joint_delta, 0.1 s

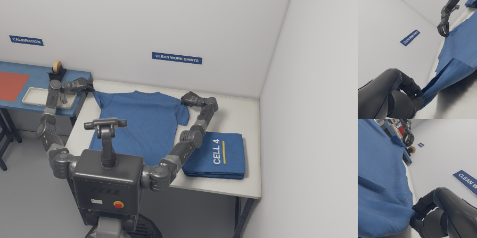R joints 83 22 -21 16 95 -76 -108, 743 -267 841, 47 35 -81, 16 87 47, 0, tips 18 42 123, 25 56 126, 5 53 127, -13 47 121, -28 49 110. L joints 75 39 -35 44 114 -68 -86, 710 321 887, 46 -37 -81, -31 79 -53, 0, tips 17 -47 121, 21 -59 126, 4 -54 124, -12 -51 122, -28 -53 109. Torso joints 178. Base. Camera -762 -369 2444, 65 6 -76, 13 -99 4

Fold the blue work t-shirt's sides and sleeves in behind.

R483508497551496508532500t501526487i495483493m500489494r500500500l500500500 Lt501479489i499519492m500506497r500500500 B500500500
